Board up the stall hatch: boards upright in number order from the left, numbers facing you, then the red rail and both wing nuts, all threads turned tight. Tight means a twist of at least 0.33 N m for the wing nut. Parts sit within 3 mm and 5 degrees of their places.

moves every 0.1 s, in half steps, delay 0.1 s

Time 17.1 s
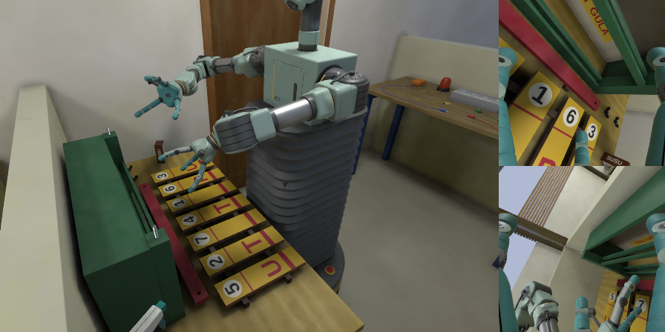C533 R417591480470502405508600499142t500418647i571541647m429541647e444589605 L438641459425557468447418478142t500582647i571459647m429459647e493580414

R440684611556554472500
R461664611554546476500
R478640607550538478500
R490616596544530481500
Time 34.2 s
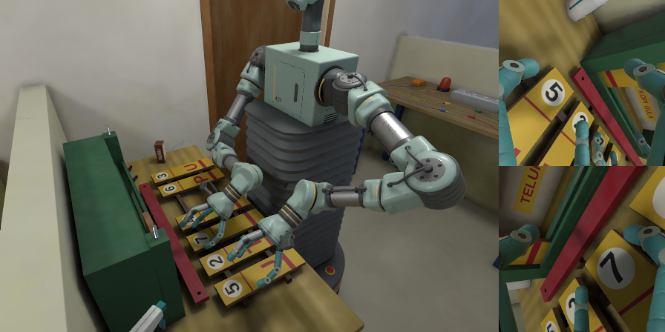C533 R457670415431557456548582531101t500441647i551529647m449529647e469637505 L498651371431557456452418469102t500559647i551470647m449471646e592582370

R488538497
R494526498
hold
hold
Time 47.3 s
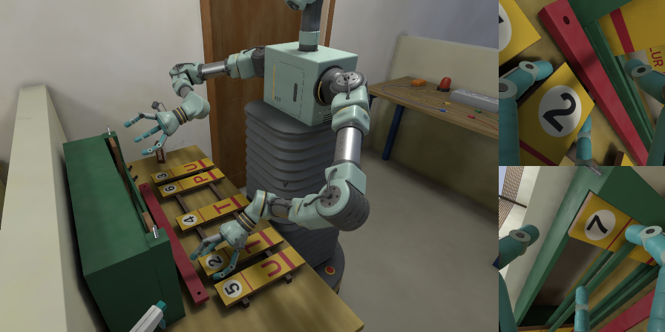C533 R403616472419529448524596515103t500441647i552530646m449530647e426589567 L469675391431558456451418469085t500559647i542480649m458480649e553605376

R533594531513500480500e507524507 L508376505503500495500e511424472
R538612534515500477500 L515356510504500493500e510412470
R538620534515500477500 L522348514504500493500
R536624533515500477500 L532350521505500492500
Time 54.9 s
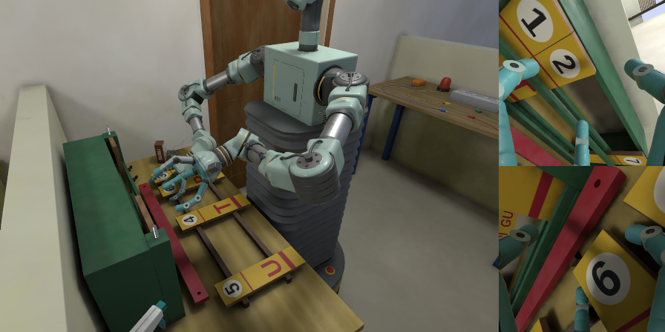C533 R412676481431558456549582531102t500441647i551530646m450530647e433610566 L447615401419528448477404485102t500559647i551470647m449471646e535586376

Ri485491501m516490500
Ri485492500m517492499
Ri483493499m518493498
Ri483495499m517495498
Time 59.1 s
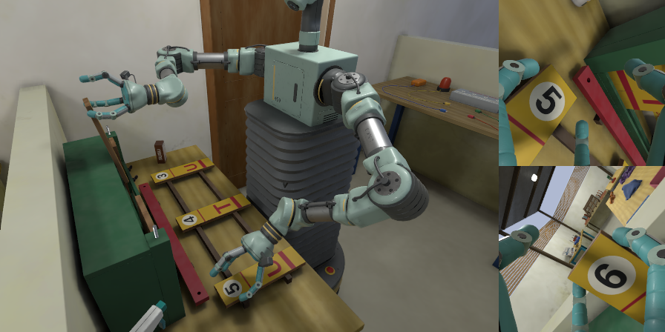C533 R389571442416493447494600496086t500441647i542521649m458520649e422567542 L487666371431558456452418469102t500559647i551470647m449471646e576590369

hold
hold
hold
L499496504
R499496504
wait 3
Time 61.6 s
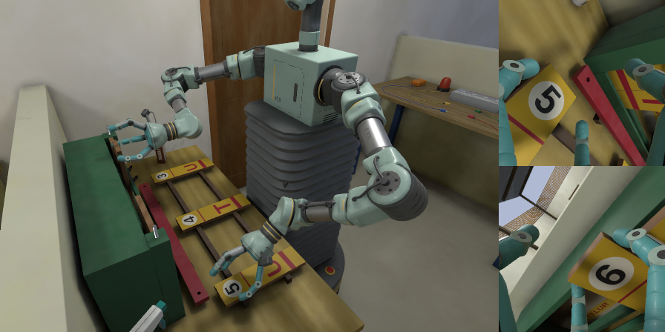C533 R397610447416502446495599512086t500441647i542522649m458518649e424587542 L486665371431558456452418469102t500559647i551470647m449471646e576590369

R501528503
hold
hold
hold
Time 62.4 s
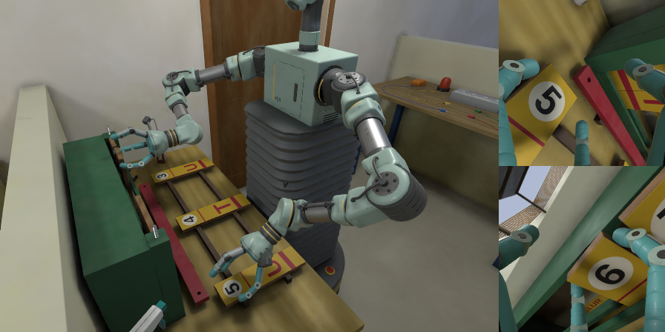C533 R397616447416503446496599512086t500441647i542522649m457518649e425591542 L486667371431558456452418469102t500559647i551470647m449471646e575591369

R504496505t500496500i502502500m497502500 L488542492
R506496506t500495500i503502500m497503500 L489538495
R514498511t500497500i509507499m491509499 L494526498
R524500518t500501500i510508498m493509499
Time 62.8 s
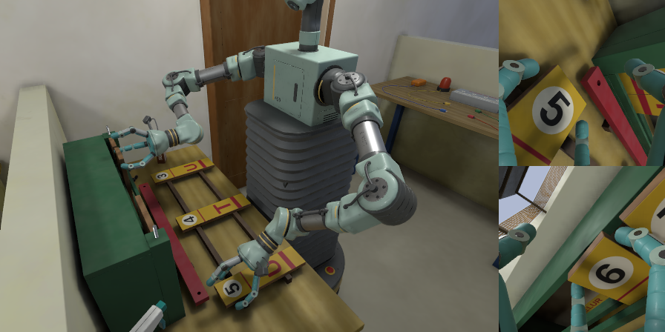C533 R398615448416504446496599513093t500437647i544524649m454520649e425591542 L484674370431557456452418469102t500559647i551470647m449471646e572595370

R535498527502500494500t500505500i510507497m496507498
R540498533503502485500i509506497
R547494538501502472500i503502498e500498519
R551492538502504463500i498499500e499498521
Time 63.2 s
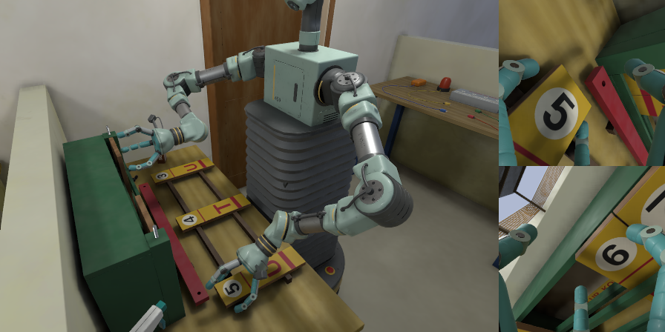C533 R403616451416508446501599513105t500440647i555532646m449529647e425592545 L483676369431557456452418469102t500559647i551470647m449471646e571596370

R549492534503504462500t500501500i496498501e498496518
R542494530503502466500i497498501e499496516
R527496520
R514496511500500488500
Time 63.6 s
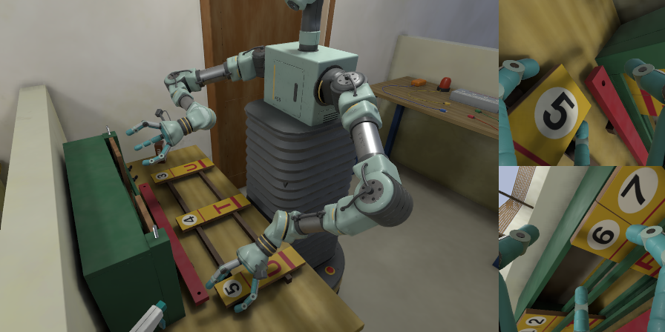C533 R410615456418523448518597515103t500441647i552530646m448529647e425592548 L483676369431558456452418469102t500559647i551470647m449471646e571596370

hold
R502498504
hold
hold
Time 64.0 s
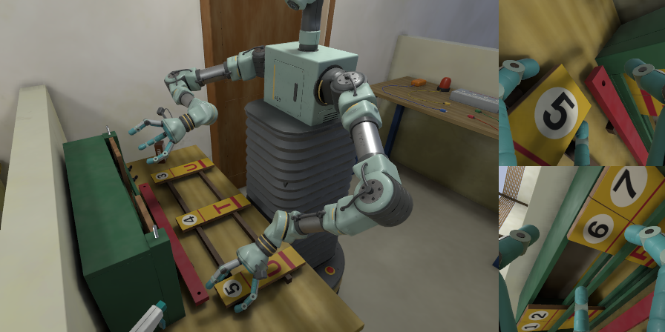C533 R411615457419528448523596515102t500441647i551530647m448529647e425592549 L483676369431558456452418469102t500559647i551470647m449471646e571596370

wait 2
Li482511500m517510501
Li483510501m516509501
Li484509501m516509501
Li483508499m517508499
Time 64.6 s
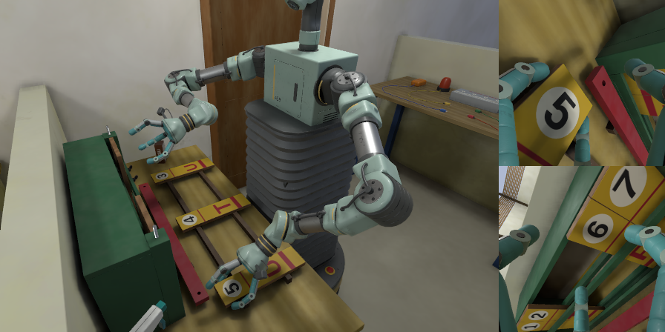C533 R411615457419528448523596515102t500441647i551530647m448529647e425592549 L483676370431558456452418469087t500559647i542478648m457478648e571596370

Li481507498
Lm517505498
Li482503498m517503498
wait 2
R497512519502500497500 L502472501
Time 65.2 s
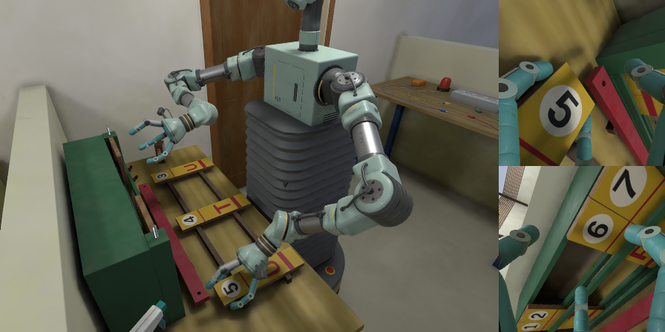C533 R411615457419528448523596515102t500441647i551530647m448529647e425592549 L483676369431558456452418469085t500559647i542480649m458480648e571596370

R493528541504500493500 L503442502499500497500e508460488
R485552571508500488500 L505402503501500496500e520438484
R482570593510500485500 L509374508502500494500e528420482
R478582607512500482500 L514356511504500493500e543414485
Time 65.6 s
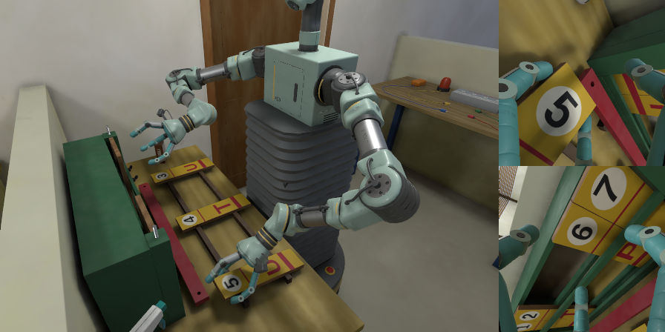C533 R409622466421534449528594518102t500441647i551530647m448529647e425592558 L484665369432559456450419468085t500559647i542480649m458480648e574588368

R479588613513500480500 L522348517504502493500e549412491
R476592613513500480500 L531348522505502492500e558414495
R477596612510500480500 L541352529505502492500e559418500
R478600607510500480500 L548354533505500492500e566432505
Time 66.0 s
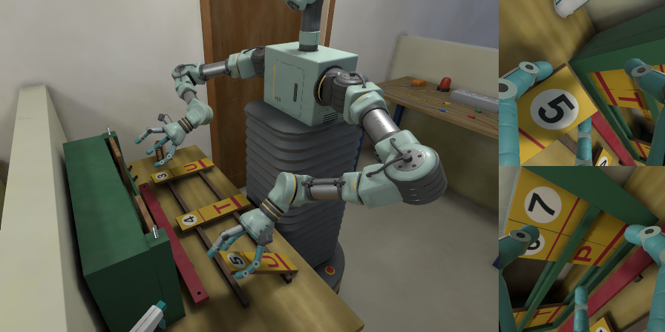C533 R406638483425545452538589525102t500441647i551530647m448529647e428590575 L488641372434563458447422466085t500559647i542480649m458480648e583574367

R479604601511500483500 L548354533504500493500e564438511
R482608593510500485500 L530350524502500497500e548440510
R485612586509500487500 L503352514499500502500
R486596569507500490500 L460366522495500508500
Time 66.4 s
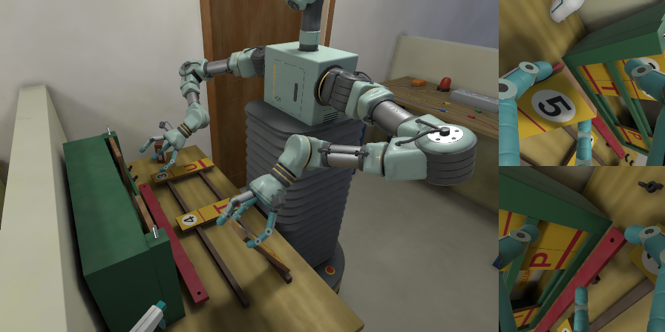C533 R403653497429553454545585529102t500441647i551530647m448529647e432591585 L494622376436565459445424465085t500559647i542479649m458480648e591567368

R489574553504500493500 L424386536491500513500
R494546532 L400410559489500517500
L392426575487500520500
L394436589486500522500
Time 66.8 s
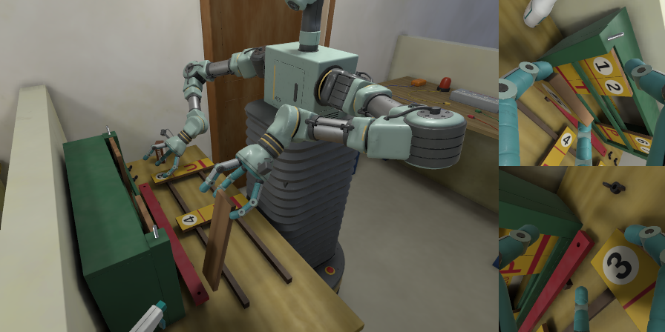C533 R401665505431557456548582531102t500441647i551530647m448529647e435593590 L480603383431558456451418469086t500559647i542479649m458480648e576556368

L401440598486500522500
L411442604486500522500e328452536
L414444606486500522500
L411444604487500523500
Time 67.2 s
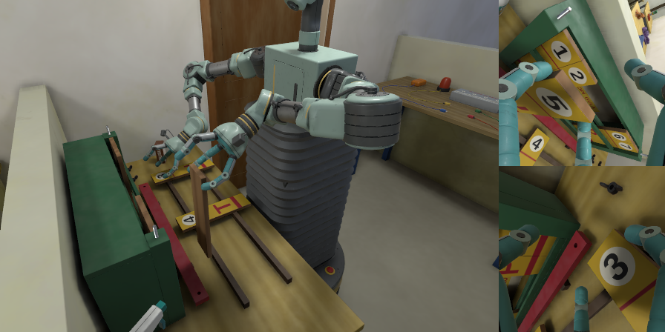C533 R401666506431557456548582531102t500441647i551530647m448529647e435593590 L466595397426548452460412475086t500559647i542479649m458480648e555551370

L402444599487500523500
L396444594487502523500
L393444590486502522500
L393444590486500522500
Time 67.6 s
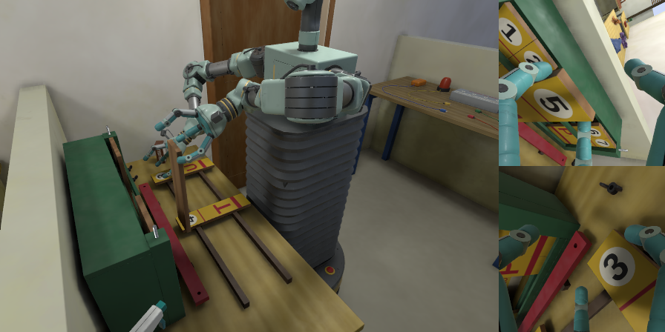C533 R401666506431557456548582531102t500441647i551530647m448529647e435593590 L450586412421535450471406482086t500559647i542479649m458479648e530544381

L393444590486500522500
L393444590487500523500
L394446586487500523500
L391450572486500525500
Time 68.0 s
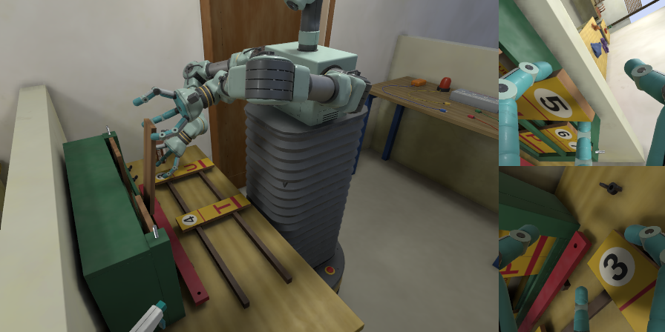C533 R401666506431557456548582531102t500441647i551530647m448529647e435593590 L431577426418521447482402489086t500559647i542479649m458479649e511542396

L389456554484500525500
L392470516481502528500e449522560
L399482482480502530500
L420492465484502525500
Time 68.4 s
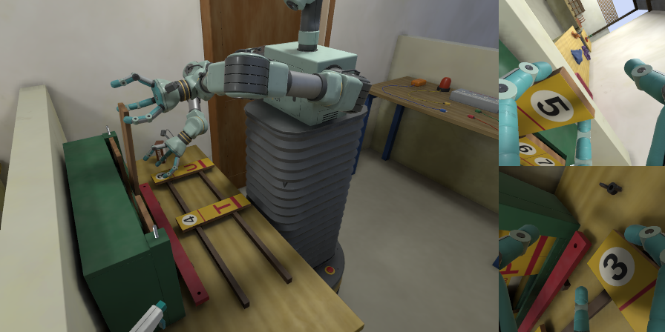C533 R401666506431557456548582531102t500441647i551530647m448529647e435593590 L413571434416505446496400497086t500559647i542479649m458479649e499544409

L442496465488502518500
L462500470
L472500477
L477500480
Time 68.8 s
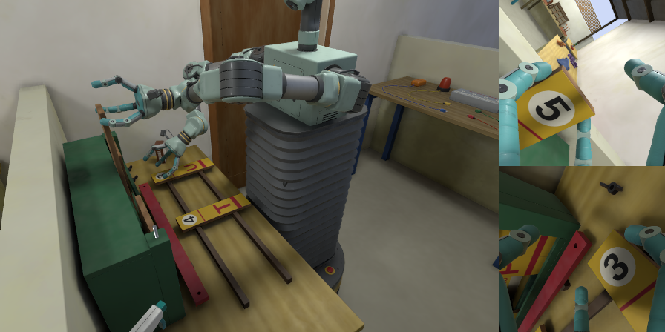C533 R401666505431557456548582531102t500441647i551530647m448529647e435593590 L403570429416494446505400504086t500559647i542479649m458479649e497547412

L480500482499500502500
L487500487
hold
L499498497
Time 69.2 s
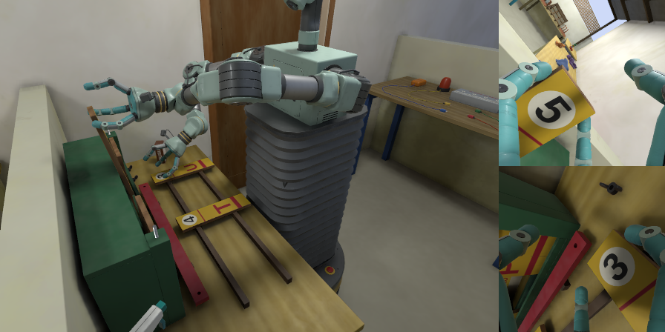C533 R401666506431557456548582531102t500441647i551530647m448529647e435593590 L399571426416493446506400504086t500559647i542479649m458479649e496548413

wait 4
R504496498 L506496499
L507496497
R505496496
hold
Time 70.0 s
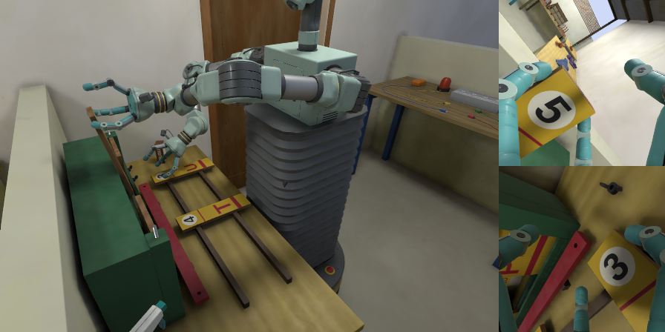C533 R401666505431557456548582531102t500441647i551530647m448529647e435593590 L399571426416493446506400504086t500559647i542479649m458479649e496548413

hold
hold
L509506501492502512500
L515518503487504520500
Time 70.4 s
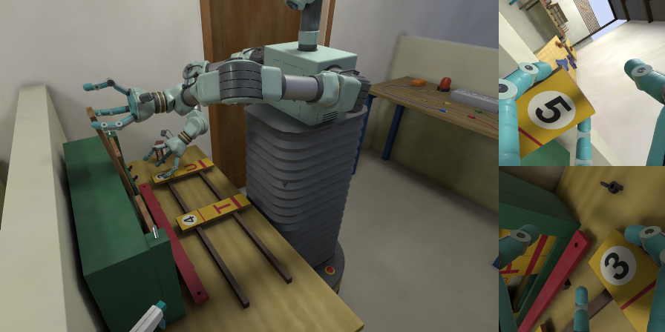C533 R401665505431557456548582531102t500441647i551530647m448529647e435593590 L399571426416493446506400504086t500559647i541479649m458479649e496548412

L520530506485504519500
L524536511490504515500e491546499
L535538520496502507500
L545544527
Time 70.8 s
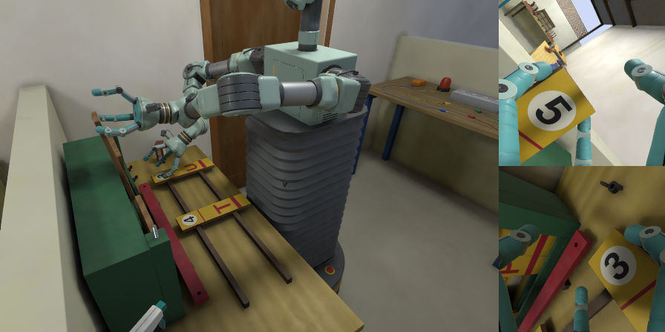C533 R401666505431557456548582531102t500441647i551530647m448529647e435593590 L402576427416481449515402510086t500559647i542479649m458479649e495555411

L543562526503500495500
L534584517508500488500
L518604509512500482500e493556503
L508614503514500478500e490550508
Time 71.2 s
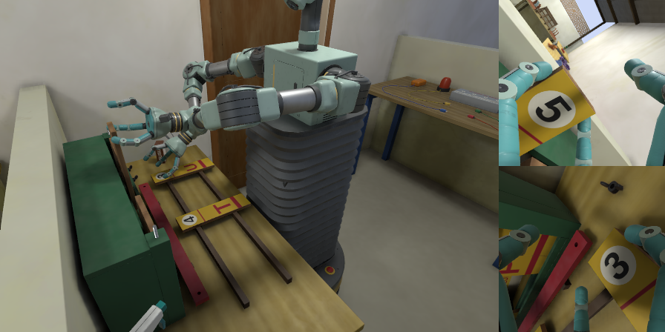C533 R401665505431557456548582531102t500441647i551530647m448529647e435593590 L408587431415485449512401508086t500559647i542479649m458479649e495563410

L503614499514500478500e492542512
L503608499514500478500e491538513
Re497500498 L503588499511500483500
L503566499
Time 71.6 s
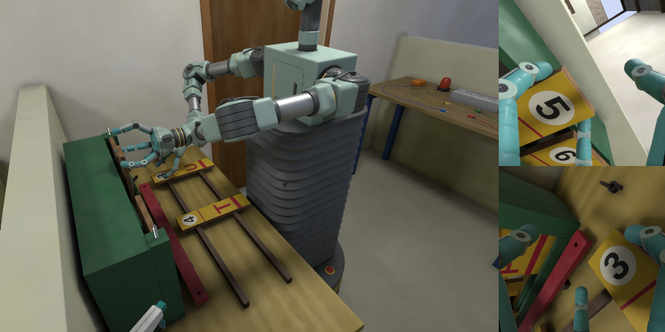C533 R401666505431557456548582531102t500441647i551530647m448529647e435594590 L408608431415501448499400500086t500559647i542479649m458479649e494572412

L503546499
L504540501
L504528501
hold
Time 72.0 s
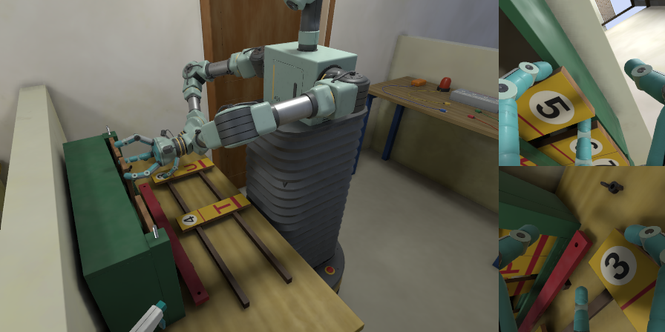C533 R401665505431557456548582531102t500441647i551530647m448529647e435593590 L408614431415503448497400499086t500559647i542479649m458480649e493575413

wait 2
Li487504499m513503499
L506496502i495501500m504501500
Lt500501500i500499500m499499500
Lt500503500i502498500m498498500
